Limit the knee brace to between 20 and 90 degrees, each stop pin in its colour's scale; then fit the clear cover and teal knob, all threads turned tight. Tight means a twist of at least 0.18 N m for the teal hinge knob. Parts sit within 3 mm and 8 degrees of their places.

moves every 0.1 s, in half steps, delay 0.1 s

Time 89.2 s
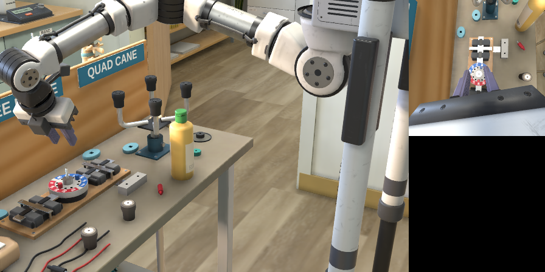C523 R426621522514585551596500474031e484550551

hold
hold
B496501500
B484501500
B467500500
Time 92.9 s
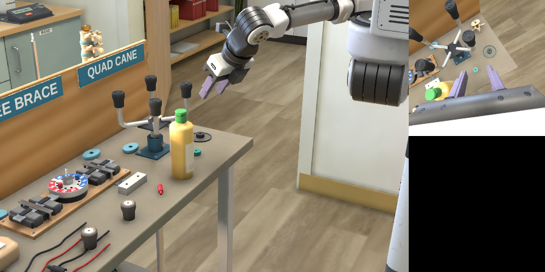C523 R506615576458581540571502570045e613559582

R519590564502464501500
R503590563502464501500
R490588564502466501500e514530496
R478578562504470501500e490510507
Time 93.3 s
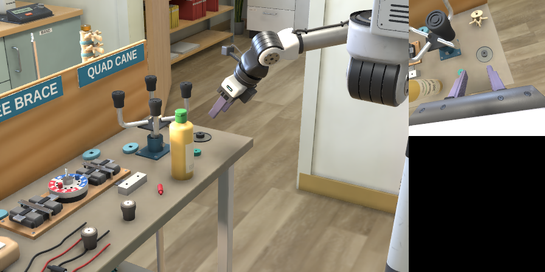C523 R508633589449581530552501586045e627571577

R470564556504474501500e473508515
R472542540501480502500
R478526527499486502500
R490510514
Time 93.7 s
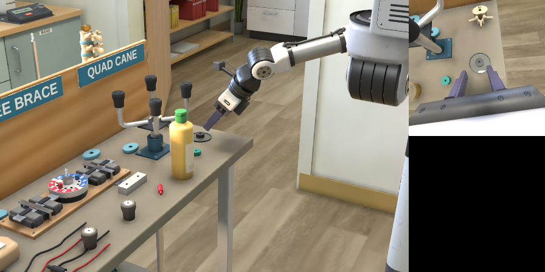C523 R503644599444580522537500593045e624573579

hold
hold
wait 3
R488508505
R476518512
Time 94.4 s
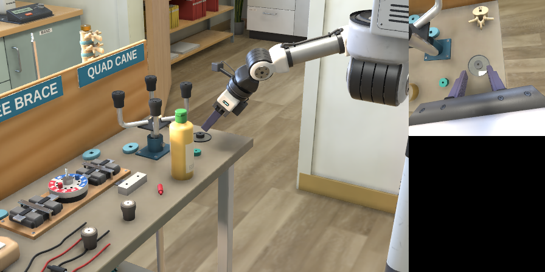C523 R503645601443580521535500594045e622574580

R467528516
R470532517
R481528509
R493522504
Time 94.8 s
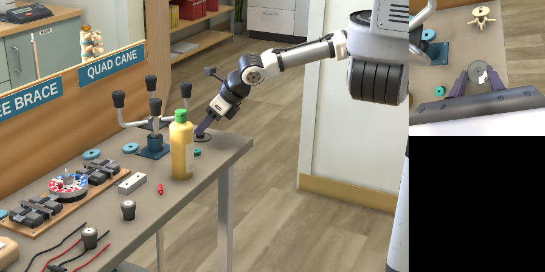C523 R497650603443580521535500594045e617577582

R500514500
R500506500
hold
R500498500500500500473
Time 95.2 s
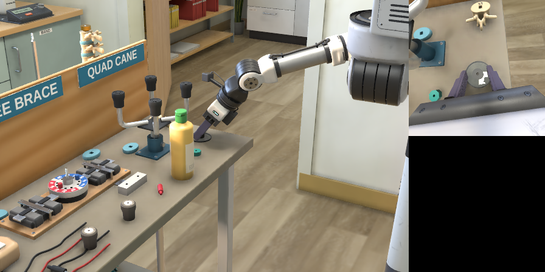C523 R496653604443580521535500594045e615580583

hold
R500500500
hold
hold
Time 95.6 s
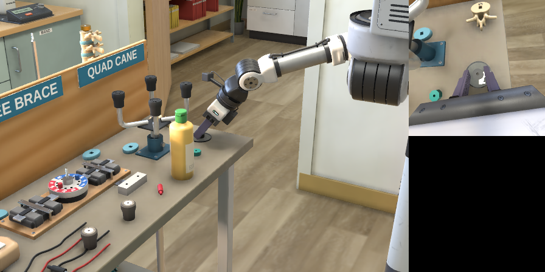C523 R496653604443580521535500594025e615580583

hold
hold
R500500500500500500493
R500500500500500500504
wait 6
R502484501
R505466495
R524448480
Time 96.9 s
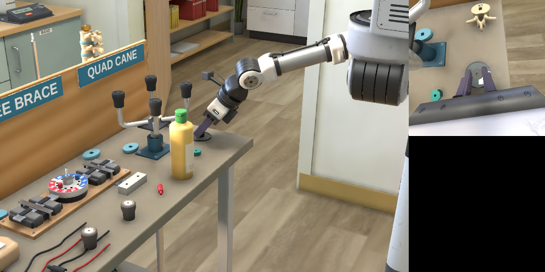C523 R496651604443580521535500594023e616579583

R542440460501500498500
R551430446
R545424436501502498500
R535420429
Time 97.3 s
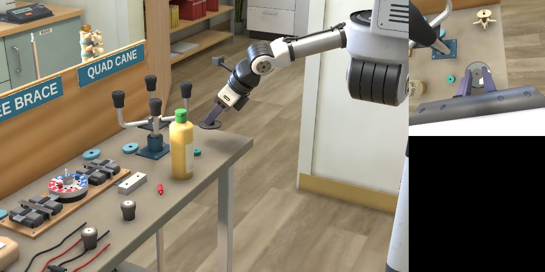C523 R504638596444580522535499594023e623571579

R523416425
R507414425
R490416424498500499500
R474420424
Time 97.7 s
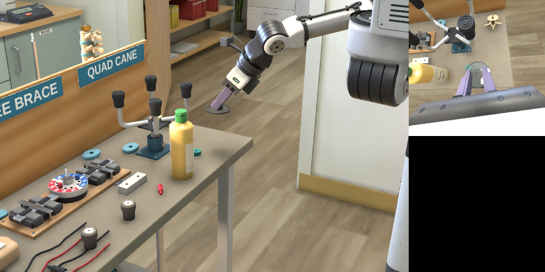C523 R508622581445580522536499593023e629559574

R460422427500502500500
R448430427e431446518
R437438428e413468528
R424448431e394492537
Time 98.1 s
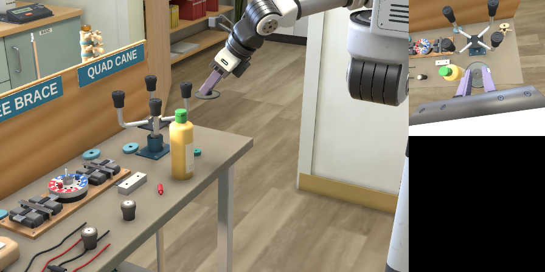C523 R500607565445580523537499593023e620549576

R417458435e381496533
R410472437499502502500e367510531
R405484438e363508522
R402498441
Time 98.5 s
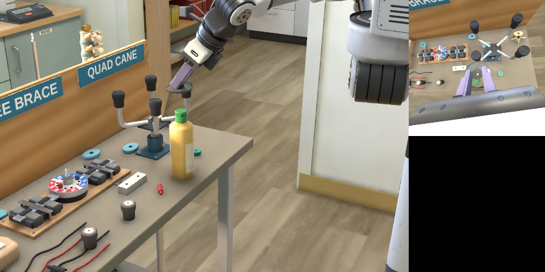C523 R482599552445580523538500593023e597547583

R402510443
R403524446
R405536446500502500500
R408546451
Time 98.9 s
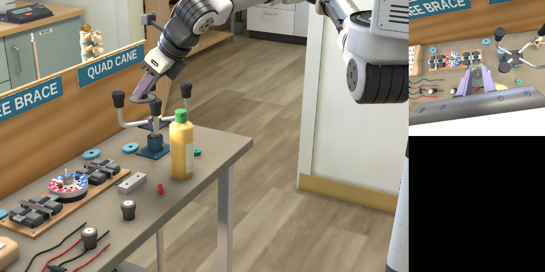C523 R463602541445580523538500592023e570548583

R411554454e392522472
R414562457501500502500
R418568458
R420574461
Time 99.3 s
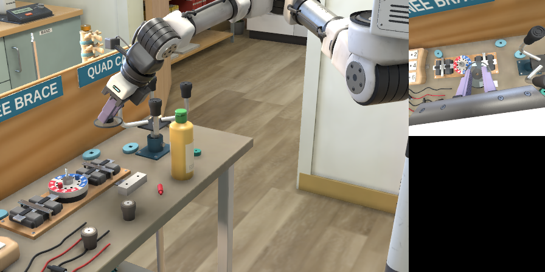C523 R445613531445580524539500592023e547552577

R421574463
R428568467500502500500
R437558474
R453544483e460524472
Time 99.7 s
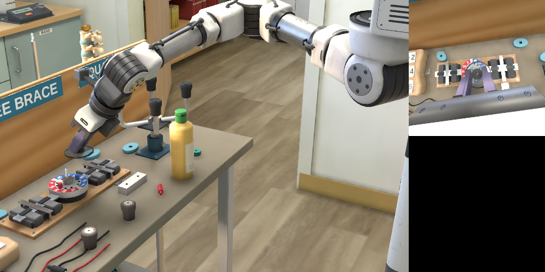C523 R429627524445580524540500592023e530562570

R470530489
R485512496
hold
hold
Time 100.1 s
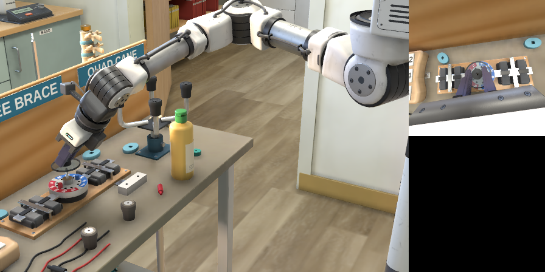C523 R423632522445580524540500592023e523566565

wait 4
R501500502
hold
hold
hold
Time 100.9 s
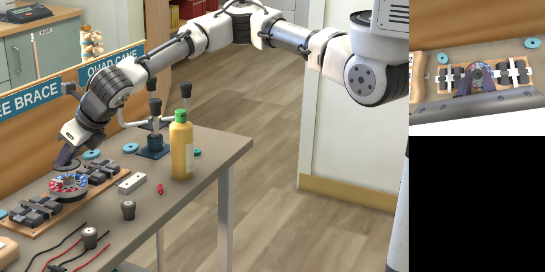C523 R424632522445580524540500592023e523566565

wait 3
R498508499
R498514499
R498518499
R500518500
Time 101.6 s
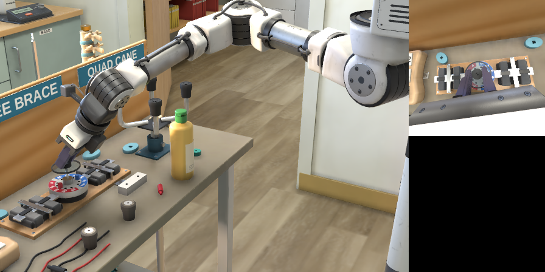C523 R423634522445580524540500592023e523567565

R500522500
R500526500
R500526500
R500524500
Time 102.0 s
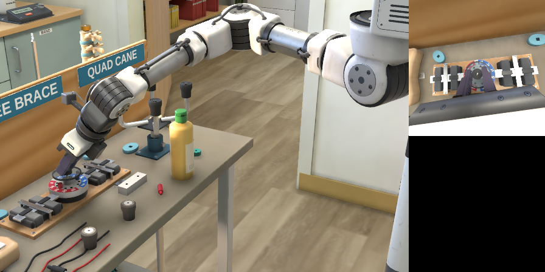C523 R423638522445580524540500592023e523570565

R500514500
hold
R500504500
hold
hold
R500504500500500500521
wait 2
